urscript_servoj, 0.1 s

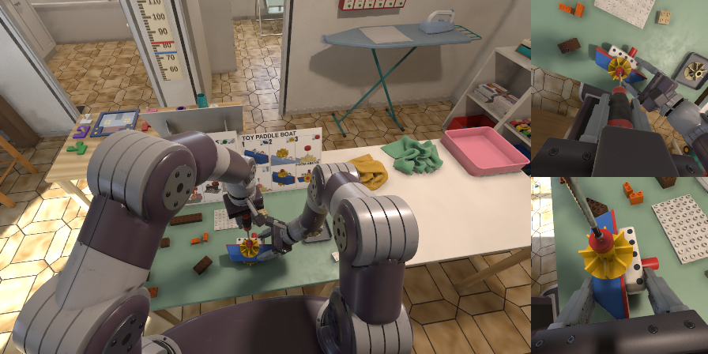R joints 6 36 70 69 90 42 6, 383 -72 70, 13 66 -74, 98 -18 1, 69. L joints -34 19 27 96 2 38 41, 379 -28 273, -1 -2 -100, 16 -99 1, 30. Torso joints 768. Base. Camera 17 -15 900, 63 -12 -77, -19 -98 0
servoj([0.1036, 0.6315, 1.2225, 1.1989, 1.5651, 0.7345, 0.1103]) # right
rq_move(67) # right
servoj([-0.5866, 0.3328, 0.4654, 1.6723, 0.0308, 0.6709, 0.7227]) # left
rq_move(173) # left
set_torso([0.768])
set_base([0.000, 0.000, 0.0000])

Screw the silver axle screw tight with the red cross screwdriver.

servoj([0.1035, 0.6315, 1.2202, 1.2003, 1.5619, 0.7351, 0.1140]) # right
rq_move(94) # right
servoj([-0.5898, 0.3379, 0.4720, 1.6691, 0.0131, 0.6695, 0.2492]) # left
rq_move(199) # left
set_base([0.000, 0.000, 0.0001])
